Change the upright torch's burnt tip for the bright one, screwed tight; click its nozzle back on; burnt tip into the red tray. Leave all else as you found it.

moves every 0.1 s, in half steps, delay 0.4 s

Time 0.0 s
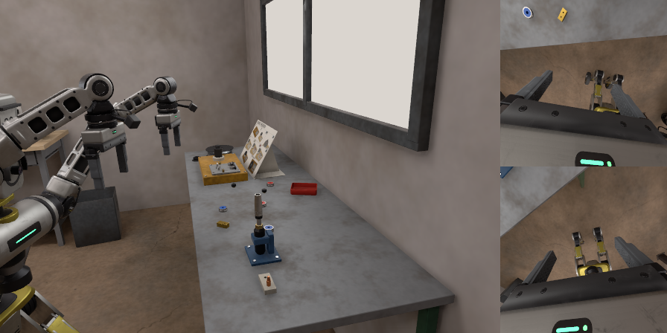C517 R415564449500600500490501401110e364544412 L430571545500600500490500400110e367550555

hold
R500496500 L500496500
R500486500e500486500 L500486500e500486500
R500472500e499470498 L500472500e498470501
R500460500e500460500 L500460500e500460500
R500452500e498458508 L500452500e502458496
R500450500e492456517 L500450500e503456493
R500454500e493458512 L500456500e502458496
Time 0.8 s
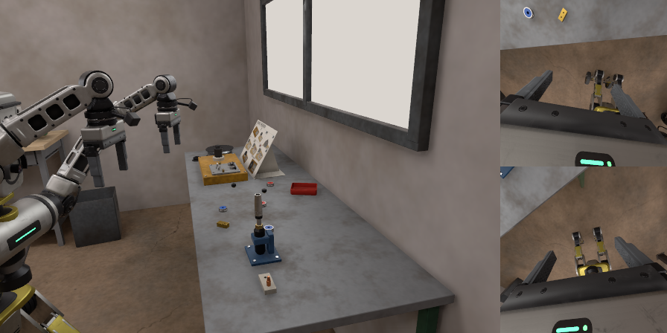C517 R415560449500600500490500401110e364541412 L430568545500600500490500400110e367547555

R500460500e500460500 L500460500e500460500
R500462500e502460496 L500462500e499460503
R500462500e502460496 L500462500e499460503
R500460500e498460501 L500460500e500460500
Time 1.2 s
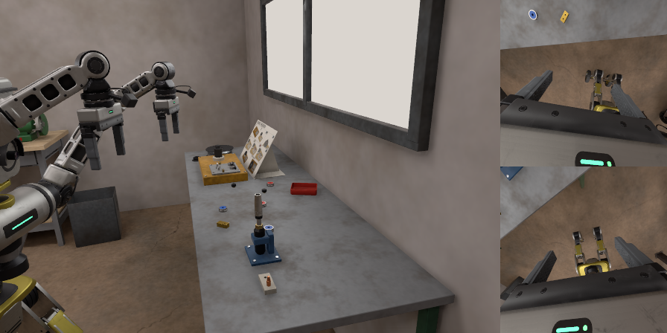C517 R415550449501600500490500401110e363531414 L430557545500600500490500400110e368537554

R500462500e502460499 L500462500e500460500
R500460500e500460500 L500460500e500460500
R502460499e498460501 L500458500e500460500
R500462500e502462496 L500462500e499460503
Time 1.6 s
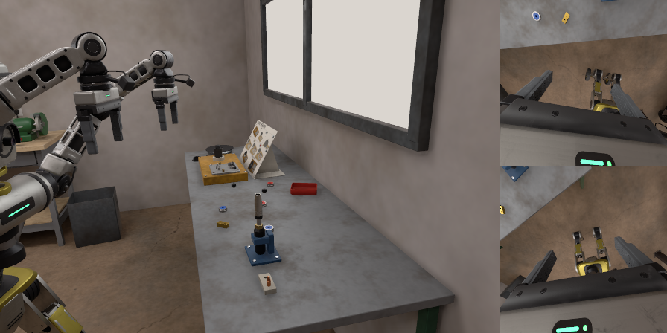C517 R415541449500600501490501401110e363522414 L430548544500600500490500400110e368528554

R500470500e506462484 L500472500e497464507
R500484500e503472483 L500484500e497476509
Le498492504
L501500502
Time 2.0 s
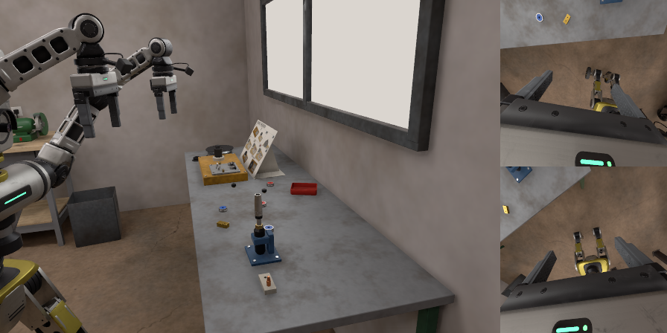C517 R415532449500600500490500401110e364513414 L430539544500600500490500400110e368519554

hold
hold
hold
B500500503
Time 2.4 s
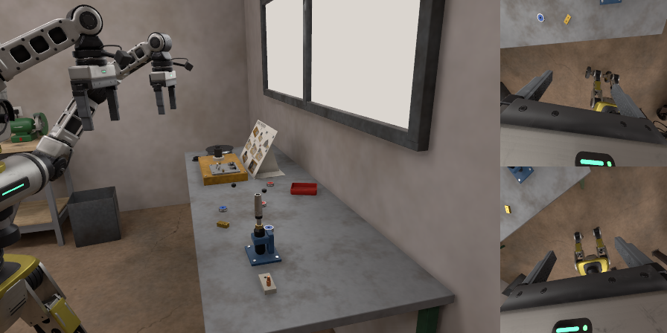C517 R415530449500600500490500401110e364510412 L430538545500600500490500400110e367516555

B501500511
B503500523
R501500502 B504500535
L499500503 B505500545
R499500503 B507500554
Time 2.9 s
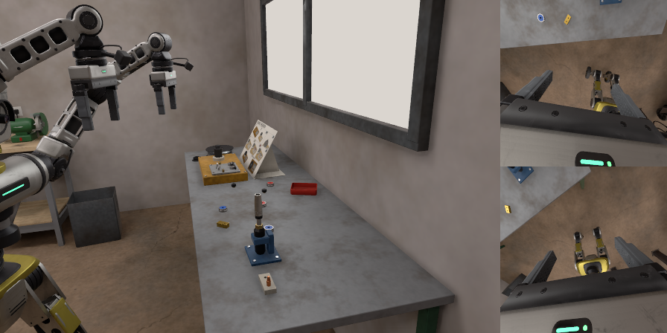C517 R415530450500600501491501400110e365510412 L429538545500600500491500400110e366516556

B508501562
B508501568
L498500501 B508501572
B509500575
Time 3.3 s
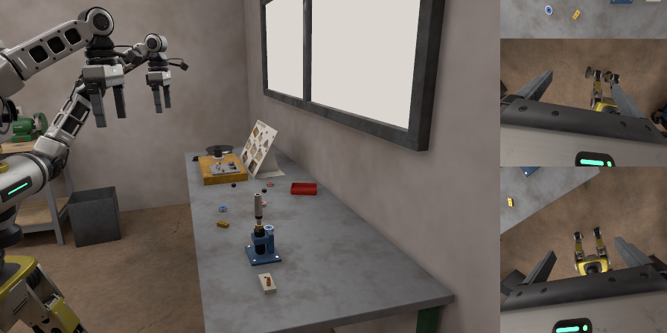C517 R418530461500600501502501400110e374510419 L421537558500600500503500400110e355516562

L498500501 B509500576
B508501574
B508501570
B508500564
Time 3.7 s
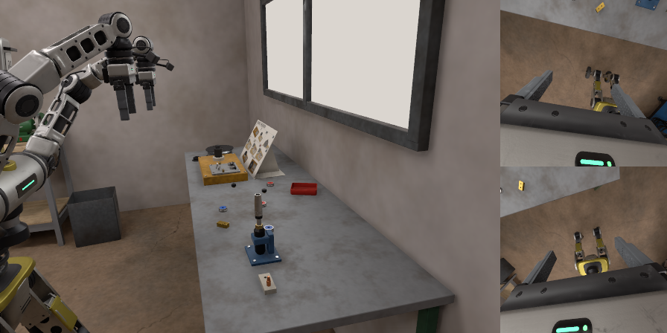C517 R420530484500600500524500403110e386510434 L402537579500600500524500403110e337516568

B507500558
L503498498 B506500549
B504500539
L502500499 B503500528
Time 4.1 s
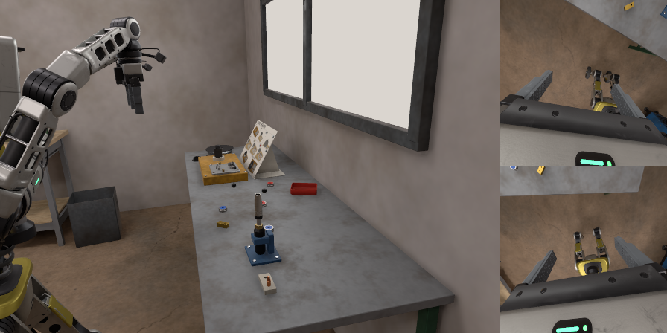C517 R417530507500600500545500411110e395510450 L378538596500600500545500411110e317516571

B502500517
R503500498 L503500498 B502500506
B507500500
R502500499 B518500499
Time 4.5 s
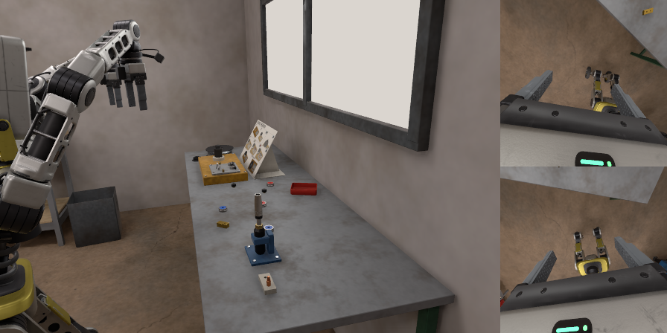C517 R412530521500600500557500418110e398510460 L361538603500600500557500418110e306516570

B529500499
B539500499
B548500499
B555500500
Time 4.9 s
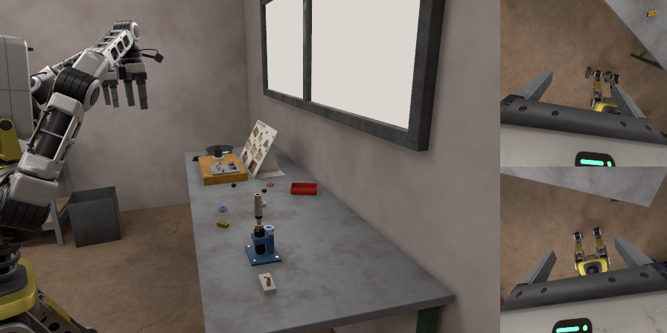C517 R413530523500600501559501419110e401510462 L361537604500600500559500419110e308516572

B560500500
B563500499
B564500498
B564500499
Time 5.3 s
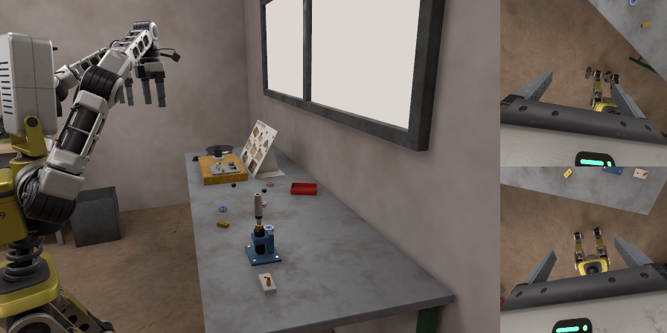C517 R429530534500600501558501419110e418510474 L376537615500600500559500419110e325516584

B561500499
B556500499
B550500499
B542500499
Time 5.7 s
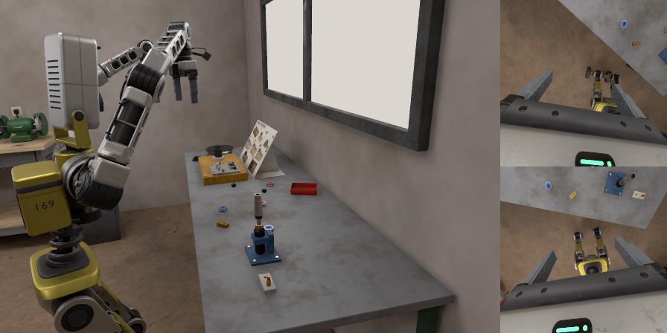C517 R452530550500600501558501419110e441510491 L400538632500600500558500419110e349516600

B533500499
B523500500
B512500500
R496498498 B503500497
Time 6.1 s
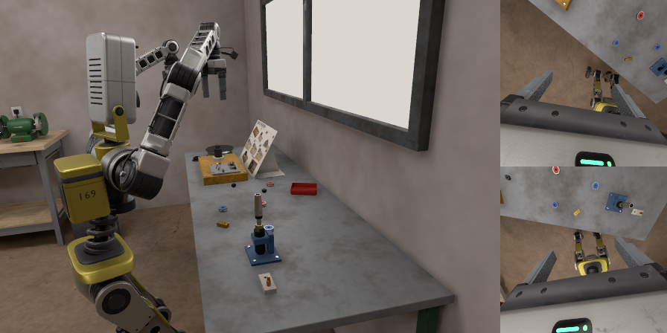C517 R472530564500600501558501418110e460510504 L420538646500600500558500419110e368516614

B500500489
B502500477
L504500499 B504500465
R504502499 B506500455
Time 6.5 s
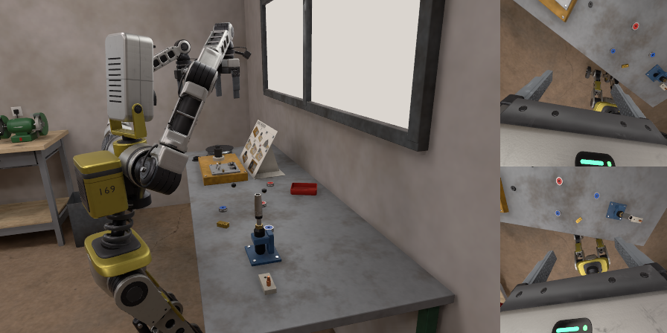C517 R479530570500600500558500418110e465510507 L428538651500600500558500418110e373516618

B506500446
R501498497 L502500499 B507500438
B508499432
B508499427
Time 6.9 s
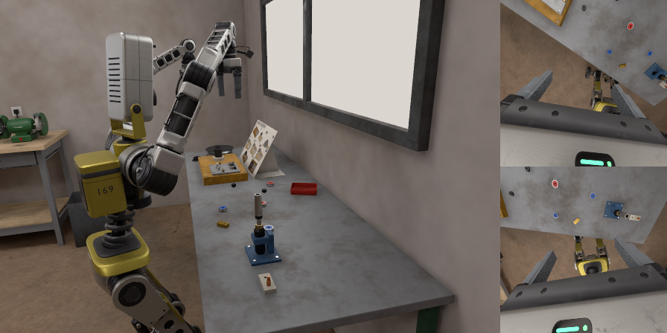C517 R484530563500600501551500414110e465510501 L439538648500600500551500414110e385516620

L502500499 B508500425
R499500498 B508500425
B508499426
B507499429
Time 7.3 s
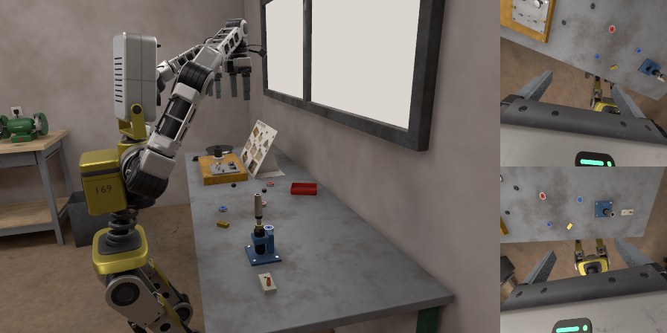C517 R494530545500600501533501406110e463510488 L468538638500600500533500406110e410516621

B506500435
B506500443
B505500451
B504500460
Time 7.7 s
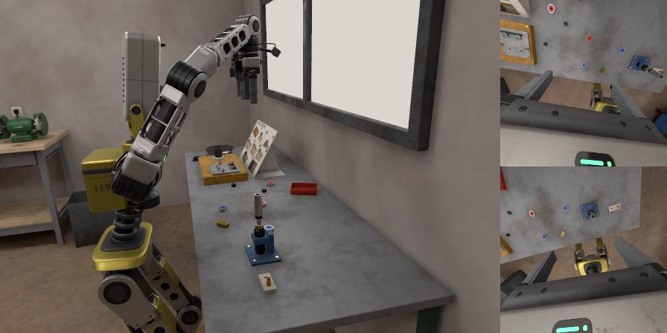C517 R502530523500600501510501401110e458510474 L497538619500600500510500401110e437516616

L498500501 B503500471
R499500503 B502500484
R501500504 L498500504
hold
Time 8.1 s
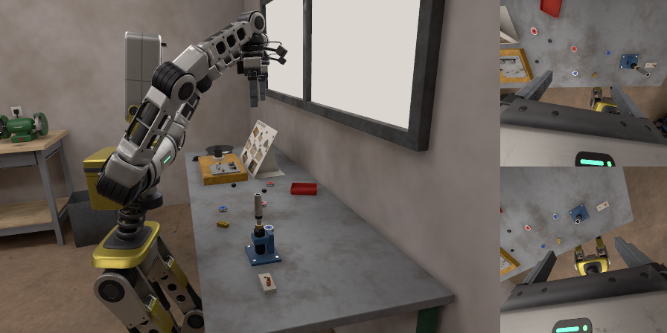C517 R503530505500600501493501400110e453510466 L516538601500600500493500400110e454516609

hold
L500500500
hold
hold
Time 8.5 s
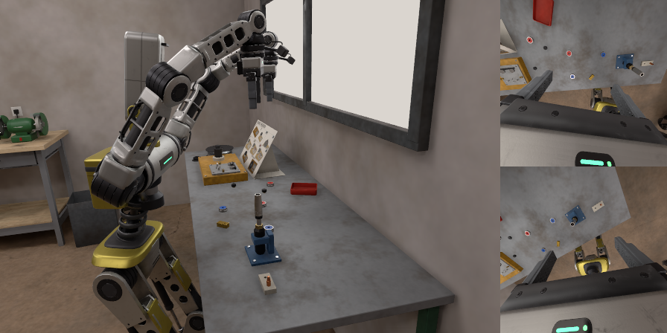C517 R504530502500600501489501401110e452510465 L519538597500600500489500401110e457516608

R499516503500500500460 L489512505500506500460
R500534507500500500460 L479526512500512500460
R499554513500500500460 L467540520500518500460
R500570517500500500471 L456552525500526500500
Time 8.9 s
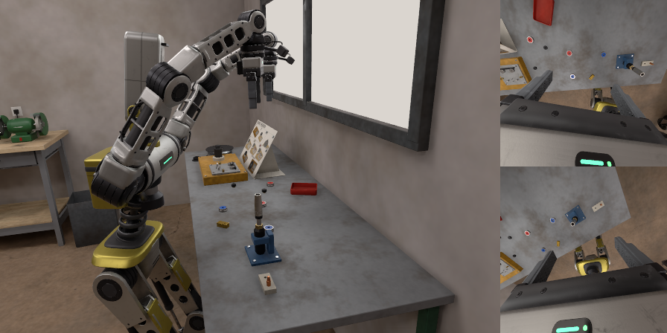C517 R504530502500600500489501401110e452510465 L519538597500600500489500401110e456516608

R499586520e499500477 L445564530500532500500
R497596521e502502482 L440572533498534501460e439544567
R498600523e510508486 L437576535498536501460e432538556
R500600522e515512494 L438576533501536502500e431540549
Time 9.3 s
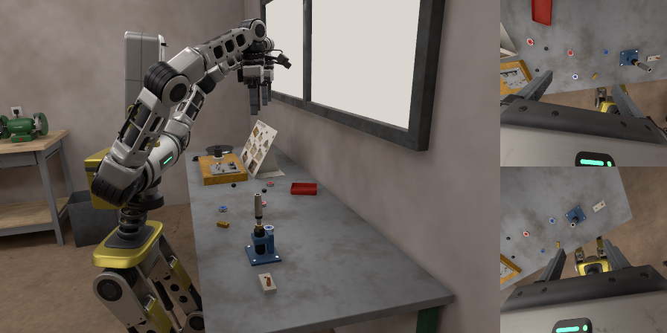C517 R504539504500600500489500401054e452510459 L514545600500600500478500402108e449521619

R500600522e519514499 L438576533501536502500e435546544
R498600523e522516507 L439574534500536500500e435552539
R498598523e522518512 L439572534500536500500e432552531
R499594520e524520515 L439572531501534502500e429538519
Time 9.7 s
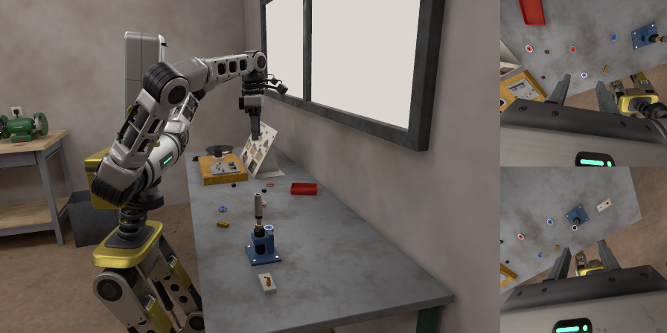C517 R503561508500600500489500401050e454511457 L500561608501600500453500412030e434531633

R500584517500500500500 L439572531501534502500e419514502
R498572516 L439572534501534502500e415506492
R498552511 L442566532501530502500e428512490
R500532507 L452556525499526503500e442510489
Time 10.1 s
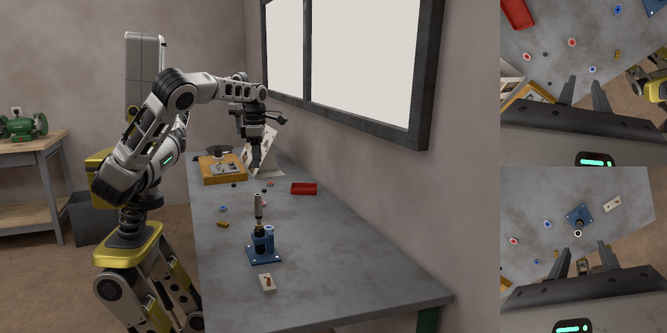C517 R503583513500600500489500401050e459515459 L487578615501600500430501428030e419542640

R501518504 L465540519501520502500
L477528513501514502500
L488514508
R500500500 L497504502500502500500
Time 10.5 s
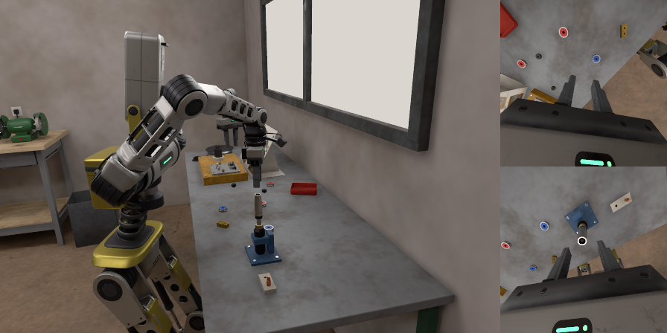C517 R503597516500600500489500401050e463519462 L474593621501600500415500448030e403544638

hold
hold
hold
R500516500 L500500500500544500500
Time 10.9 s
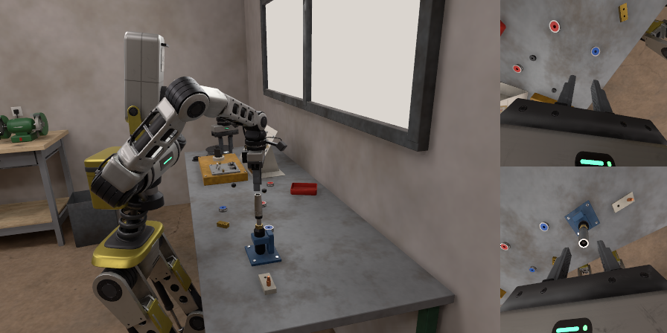C517 R503599517500600500489500401050e463519462 L470598624500600500410500456030e399544637

R500532500 L500500500500590500500
R498550501 L501500502500604500500
R498562501 L501500502500604500500
R500564500e517520515 L500500500500606500500
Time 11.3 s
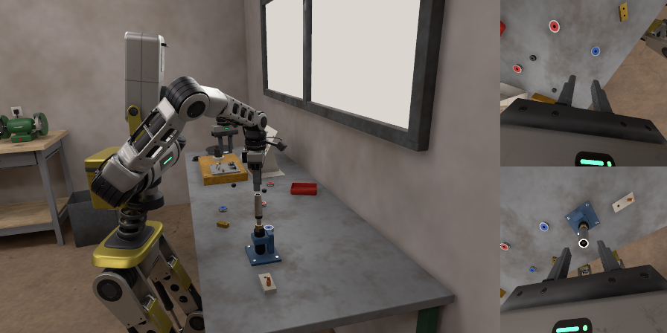C517 R503600517500600500489500401050e463520462 L470598624500600500405500469030e399545637

R500560500e516518516 L500500500500606500500
R499548498 L500500500500604500500
R500532500 L500500500500598500500
R500516500 L500500500500560500500
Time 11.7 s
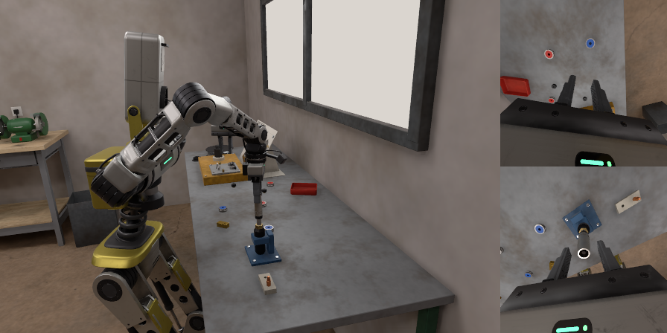C517 R503613517500600500489500401050e467524465 L470598624500600500412500547030e400552640

L500500500500520500500
R500500500
R500500500500500500460
R500500500500500500460
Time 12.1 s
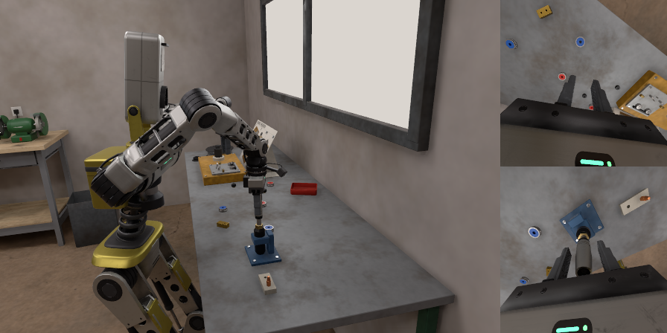C517 R503621517500600500489500401050e469527466 L470598624500600500459500591030e401555641

R500500500500500500469
hold
hold
hold
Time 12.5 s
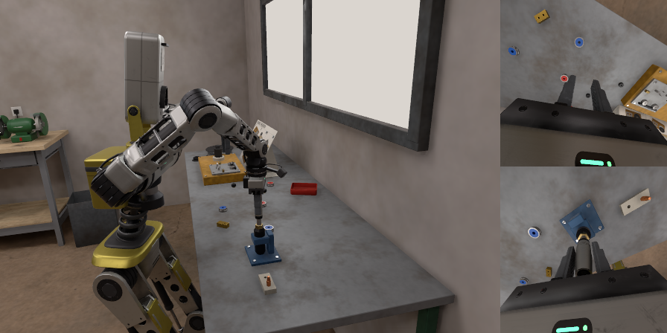C517 R503621517500600500489500401024e469527466 L470598624500600500460500592030e401555641

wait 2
R500486500 L504500485500506500500
R500472500 L510502464500512500500
R500452500 L516502441500520500500
R500438500 L521502423500526500500
R500428500e476472490 L529504411500530500500
R501416497e473470489 L534506400500534500500
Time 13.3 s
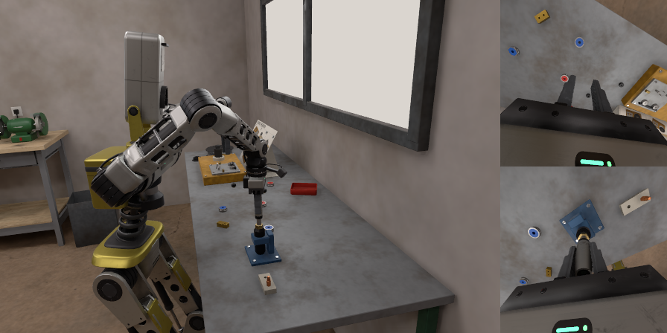C517 R503620517500600500489500401024e469526466 L471598622500600500463500593030e403556642

R502414482e473472475 L533506396500534500500
R505426461e474476462 L532506394500534500500
R505456432e477484445 L532504394500536500500e656562452
R506488409e482494430 L532504394498536501500e632522442
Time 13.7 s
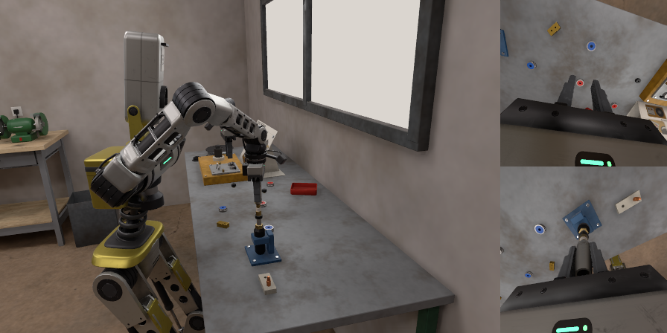C517 R503607517500600500489500401024e465522463 L475599607500600500480500598030e417560645

R507502399e490508417 L532504394500536500500e617502433
R508504398e492520409 L532506394499536498500e602490429
R508504398e492532406 L532504394497534499500e586474427
R508504401e486532415 L532504394498534501500e575460425
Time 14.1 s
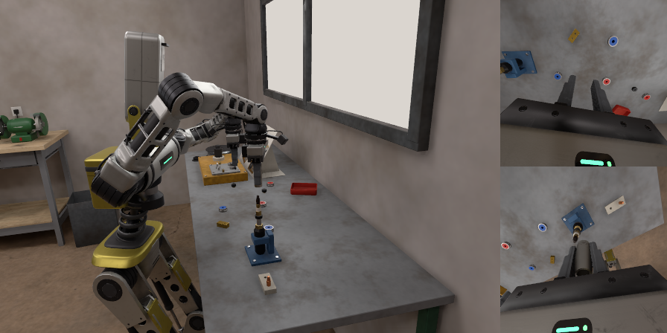C517 R504592506500600500489500401024e459516450 L483600581500600501510499599030e459577637

R507504403e484536419 L532504394498536501500e564452423
R508502405e480536427 L532504397497536499500e553448421
R506502416e482538437 L533504396497536499500e543450418
R503502430e484534451 L533504398497534499500e540466413
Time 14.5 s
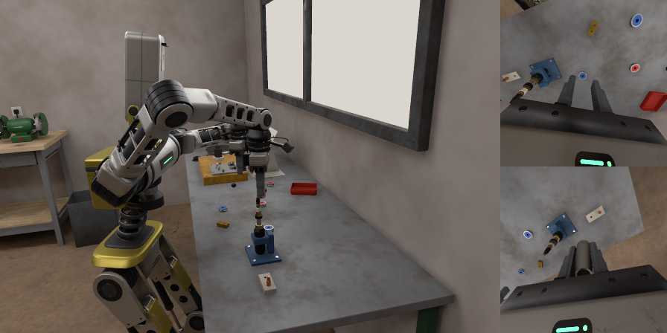C517 R505593483500600501489501401024e456522430 L490601557500600501536500593030e480572620

R504502449 L531504409497530499500
R504500466 L523504424497526499500
R502498484 L516502446497518499500
L513502465497512499500
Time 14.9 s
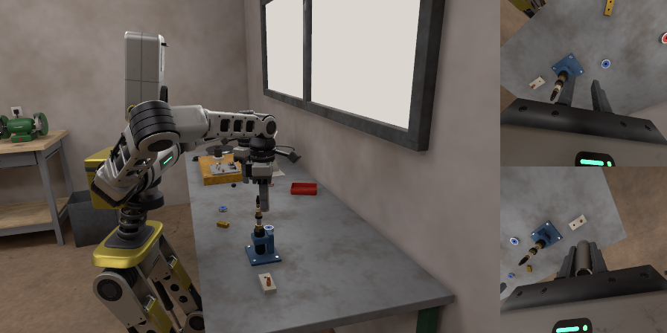C517 R507594463500600500489500401024e452530415 L498602534500600501560499580030e491562601

L508502483
L503500493500502500500
L501500497500502500500
R500500500
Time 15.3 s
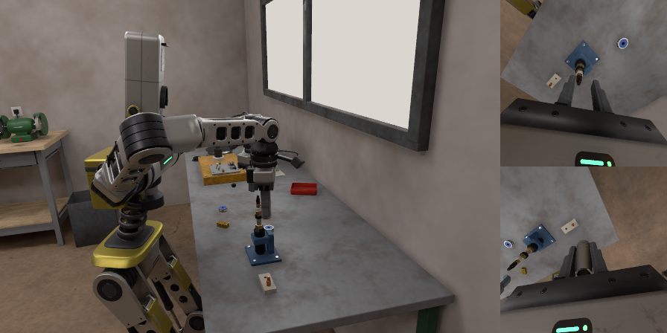C517 R507594456500600500489500401024e450532413 L502602519500600501573500568030e495562588

hold
hold
hold
L500512500500500500492
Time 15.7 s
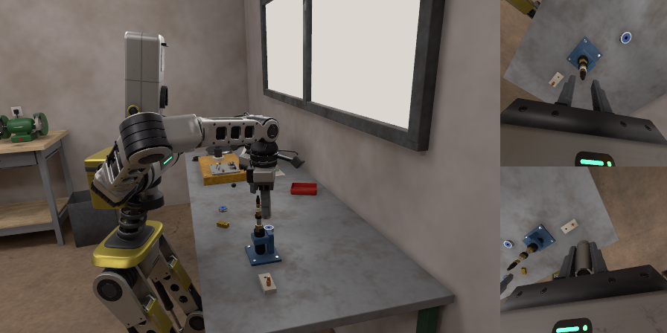C517 R507594457500600500489500401024e450532413 L503603517500600501575500566030e495562587

L500524500
L500534500
L500538500
L499534498
L500524500
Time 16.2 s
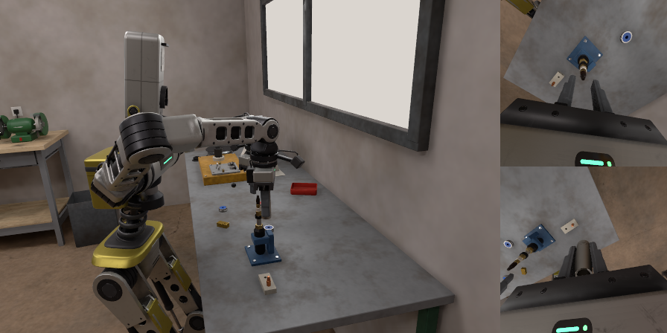C517 R507594457500600500489500401024e450532413 L503605517500600500575500566022e495563587

L500512500
L500504500
hold
L500500500497500499478
